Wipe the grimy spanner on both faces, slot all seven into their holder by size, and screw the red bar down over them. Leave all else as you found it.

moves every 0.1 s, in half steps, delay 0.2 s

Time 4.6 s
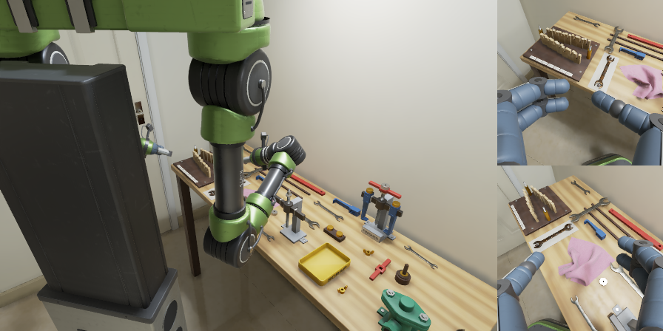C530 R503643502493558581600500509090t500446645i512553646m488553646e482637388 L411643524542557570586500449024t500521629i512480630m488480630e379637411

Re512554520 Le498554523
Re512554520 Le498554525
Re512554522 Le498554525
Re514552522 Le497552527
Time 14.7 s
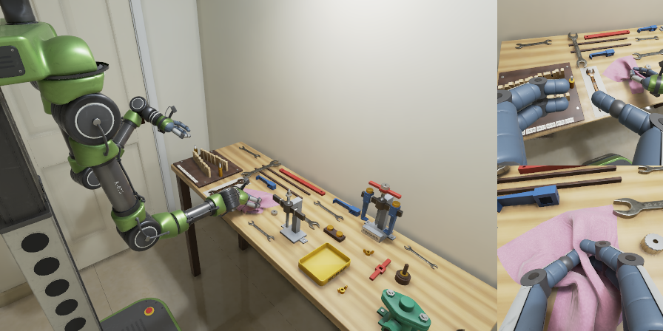C530 R500705524566557549559500420000t500496646i512508648m488515647e410657426 L427643565578557526532500405024t500521629i512480630m488480630e336658508

R500418498i500495499m500494500
R500420498i500497498m500494500
R500432498i500497498m500494500
R500458498m500493499
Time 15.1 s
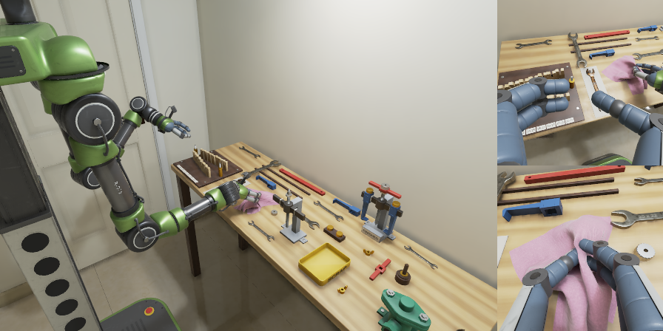C530 R500692524566557549559500420000t500495647i512507649m488508648e409657425 L427643565578557526532500405024t500521629i512480630m488480630e336658508

Rt500509496i500491497m500493497
Rt500521488i500482491m500484491
Rt500531478i500473485m500475485
R498498500t500534475i500471483m500473484
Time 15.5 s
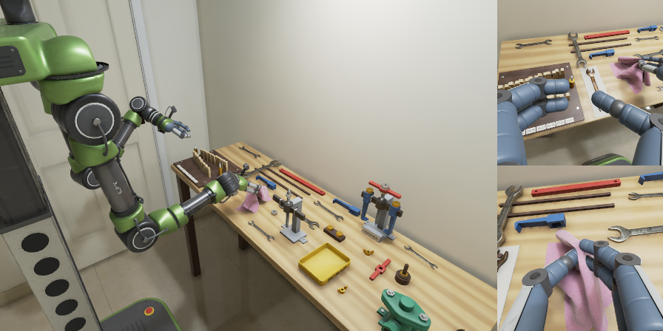C530 R500687524566557549559500420000t500496647i512507648m488507648e409657425 L427643565578557526532500405024t500521629i512480630m488480630e336658508

Rt500533476
hold
hold
hold
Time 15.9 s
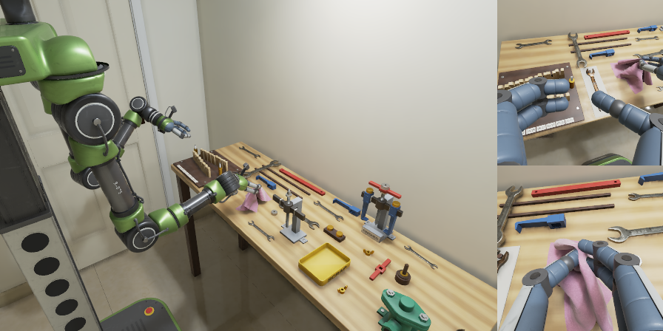C530 R500687524566557549559500420000t500497646i512506648m488506647e409657425 L427643565578557526532500405024t500521629i512480630m488480630e336658508

hold
R489500516
R476504537
R461508566
R448512586
R441514602
